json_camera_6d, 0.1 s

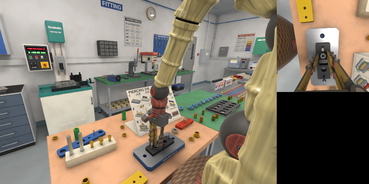R 92 260 633, -1 95 30, -61 -24 75, 33. Base. Camera 496, 1 -96 -29
{"arm": {"position": [0.092, 0.260, 0.633], "rotation": [-0.792, 0.177, -0.585, -0.611, -0.240, 0.754], "gripper": 0.033}, "base": [0.000, 0.000, 0.000]}

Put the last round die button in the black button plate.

{"arm": {"position": [0.092, 0.255, 0.631], "rotation": [-0.792, 0.177, -0.585, -0.611, -0.240, 0.754], "gripper": 0.033}, "base": [0.000, 0.000, 0.000]}
